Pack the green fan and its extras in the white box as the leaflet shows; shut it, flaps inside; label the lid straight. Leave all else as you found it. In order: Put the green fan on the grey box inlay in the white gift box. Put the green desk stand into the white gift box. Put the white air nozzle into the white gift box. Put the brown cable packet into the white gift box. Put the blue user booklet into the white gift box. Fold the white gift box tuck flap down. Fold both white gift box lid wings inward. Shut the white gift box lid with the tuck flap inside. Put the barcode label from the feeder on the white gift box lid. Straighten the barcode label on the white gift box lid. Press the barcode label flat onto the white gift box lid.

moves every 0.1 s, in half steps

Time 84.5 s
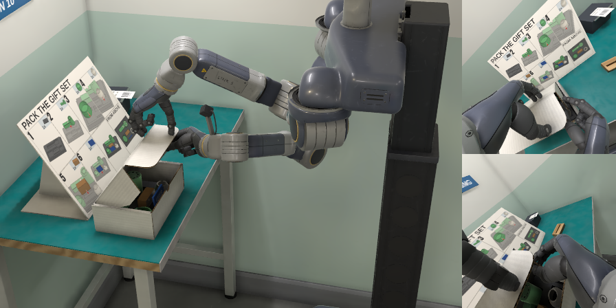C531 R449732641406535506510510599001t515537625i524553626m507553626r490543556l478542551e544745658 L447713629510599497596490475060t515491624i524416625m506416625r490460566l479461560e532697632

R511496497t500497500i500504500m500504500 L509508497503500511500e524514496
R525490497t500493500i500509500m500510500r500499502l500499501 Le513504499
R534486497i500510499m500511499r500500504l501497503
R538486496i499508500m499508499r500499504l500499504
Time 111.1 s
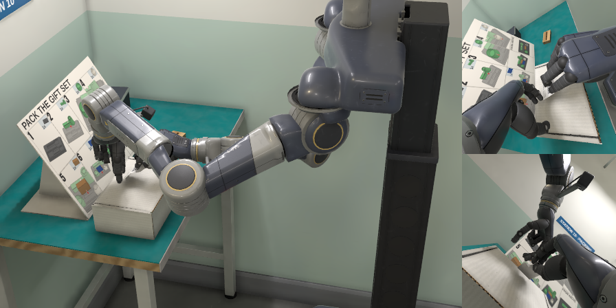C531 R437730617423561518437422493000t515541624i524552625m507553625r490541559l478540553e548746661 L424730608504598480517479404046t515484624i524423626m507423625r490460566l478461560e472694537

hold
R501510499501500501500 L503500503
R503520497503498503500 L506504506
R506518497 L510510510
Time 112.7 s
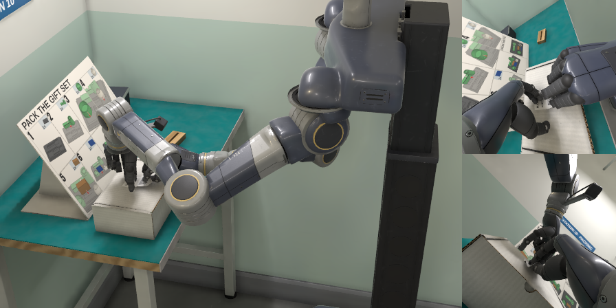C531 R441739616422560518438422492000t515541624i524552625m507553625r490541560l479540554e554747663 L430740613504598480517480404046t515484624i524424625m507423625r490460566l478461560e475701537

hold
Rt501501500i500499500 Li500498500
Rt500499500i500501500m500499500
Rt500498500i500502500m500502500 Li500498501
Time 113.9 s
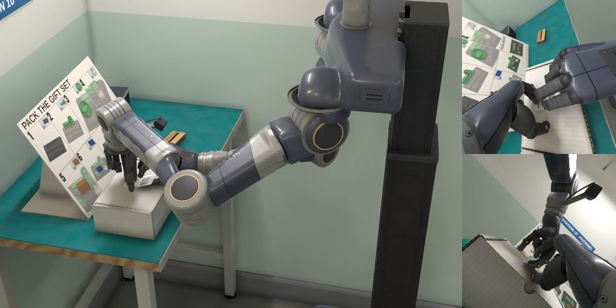C531 R441739616422560518439422492025t516526623i524566625m507566625r490540564l479539558e553747663 L430740613504598480517480404046t515484624i524423625m507424625r490460566l478461560e475701537

R504500499t499494501r500500502l500500501
R507498499l500500501 Lm499498500
R514496497 Li500497501
R525494495t499496501
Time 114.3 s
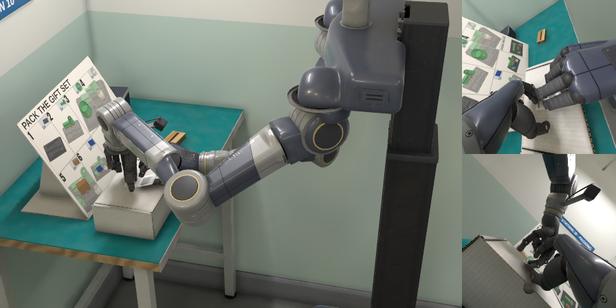C531 R442738616422560518438422492027t515524624i524566625m507566625r490540566l479539559e554747663 L430740613504598481517480403046t515484624i524423625m506423625r490460566l478461560e475701537

R538488490499498496500t499497501 Lm500499500
R550480490497498489500t499499501 Li499497500
R558472493496500482500t500503500 L501502499m501501500
R561468499494502477500t501505500 Le497492500
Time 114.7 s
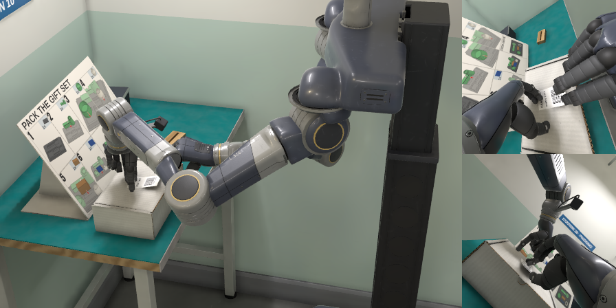C531 R453734614428568516431428494028t514523625i524566625m507566625r490540566l479539559e557747663 L430740613504598480517480404047t515484624i523422625m506422625r490460566l478461560e475701537

R564464507492502474500 L501500499
R562462517493500473500 L507500499
R556462529496500476500 L518500496
R545464537496500482500t500501500 L527502493i501499500
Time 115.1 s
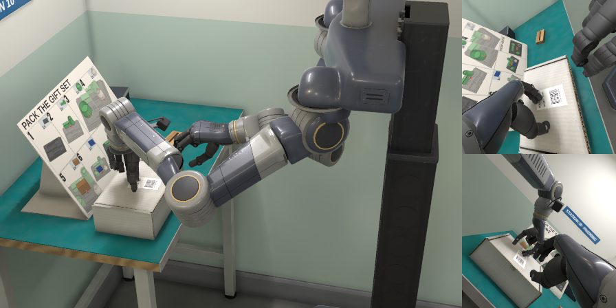C531 R466726618442580512419441497025t515527624i524566625m507566625r490540566l479539559e557747663 L432740612504598480517480404047t515484624i523421626m507423625r490460566l478461560e475700536

R535470538496500487500 L533502490
R522480528497500491500 L538500490i501500500
R508490514 L538500490
R501496504 L534500492i500501500
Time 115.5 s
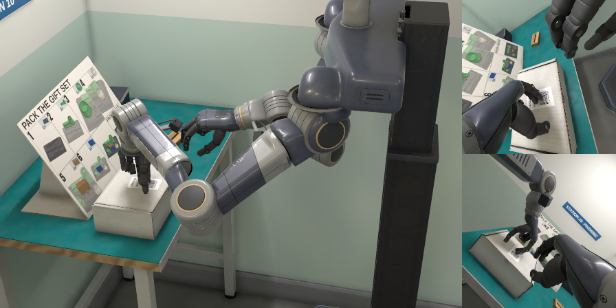C531 R470723623446583511416446497024t515527624i524566625m507566625r490540566l479539559e557747663 L440740610504598480517480404047t515484624i524421625m507423625r490460566l478461560e478703532

L528500492
L521500496
L513500499i500501500
L507488499e496488496
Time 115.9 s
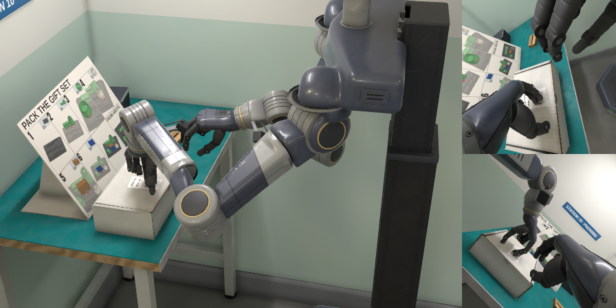C531 R470723623446583511416446497024t515527624i524566625m507566625r490540566l479539559e557747663 L443740609504598480517479404047t515484624i524422625m507423625r490460566l478461560e480705530

L504470499
L504452490500496500500
L507440473500490500500
L510438451500482500500
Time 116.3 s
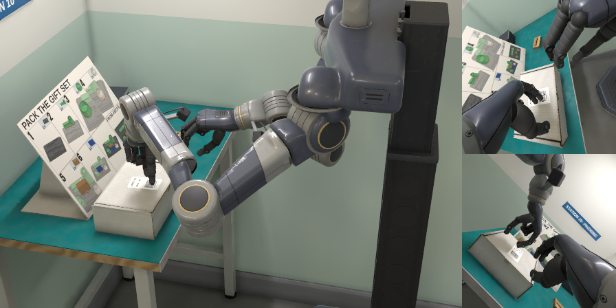C531 R470723623446583511416446497024t515527624i524566625m507566625r490540566l479539559e557747663 L444729605505598480522479405047t515484624i524422625m507423625r490460566l478461560e479700527

L513446428500474500500
L515458424500472500500e533488445
L513468436500476500500e529488455
L509480458499484499500
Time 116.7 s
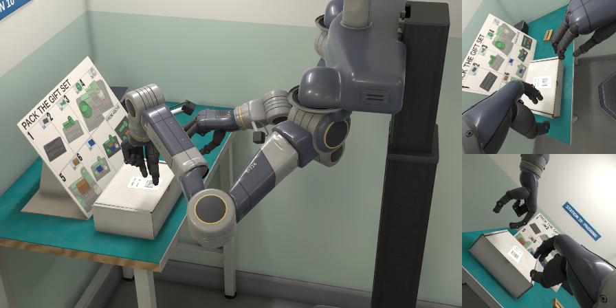C531 R470723623446583511416446497024t515527624i524566625m507566625r490540566l479539559e557747663 L447721591508598482539480410047t515484624i524423625m507423625r490460566l478461560e486698516

L504490484
hold
hold
hold
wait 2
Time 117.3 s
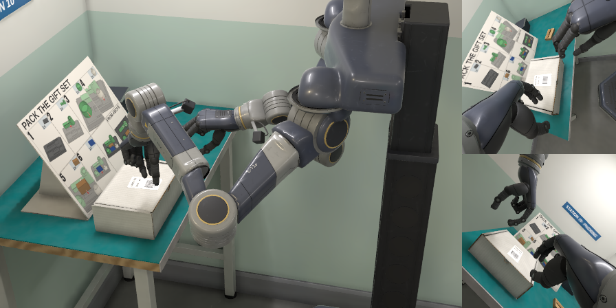C531 R470723623446583511416446497024t515527624i524566625m507566625r490540566l479539559e557747663 L447720589509598481541479411047t515484624i524423625m507423625r490460566l478461560e486697514

hold
L503498503
hold
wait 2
L479518530500508500500
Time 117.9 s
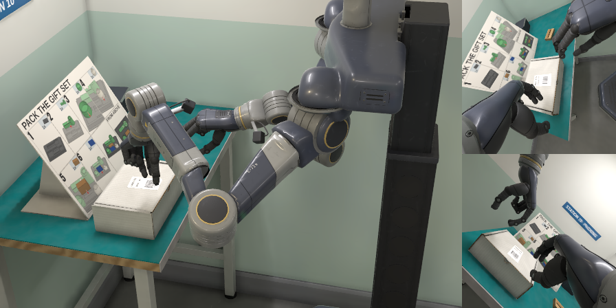C531 R470723623446583511416446497024t515527624i524566625m507566625r490540566l479539559e557747663 L447720589509598481541479411047t515484624i524423625m507423625r490460566l478461560e486697515

L454536556500518500500
L444542566499522501500
L444542566500522503500
L450540560501522501500e466494559
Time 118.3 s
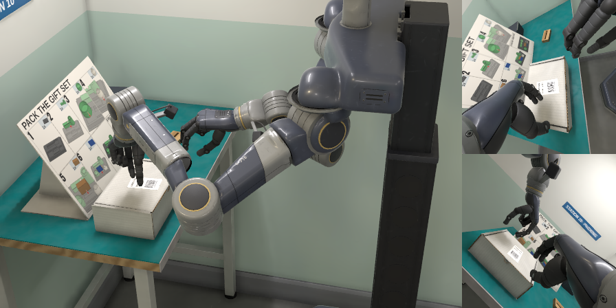C531 R470723623446583511416446497024t515527624i524566625m507566625r490540566l479539559e557747663 L437728600507598480529479407046t515484624i524423625m507423625r490460566l478461560e478698527

L457536553501520501500
L469532542500514503500
L481532530
L493528516501502501500
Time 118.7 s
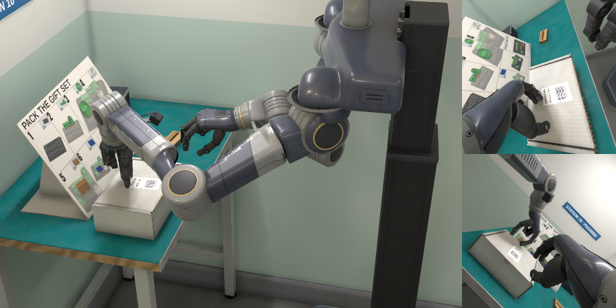C531 R470723623446583511416446497024t515527624i524566625m507566625r490540566l479539559e557747663 L428737611504598479517479404046t515484624i524423625m507423625r490460566l478461560e473697537

L501522507
L503514503
L503508500
L503506503
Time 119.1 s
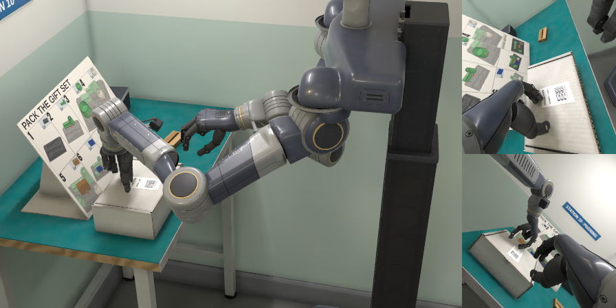C531 R470723623446583511416446497024t515527624i524566625m507566625r490540566l479539559e557747663 L428740612504598480517480404046t515484624i524423625m507423625r490460566l478461560e474700538

hold
L503504503
L504504504
L506504506i501497500m500499500
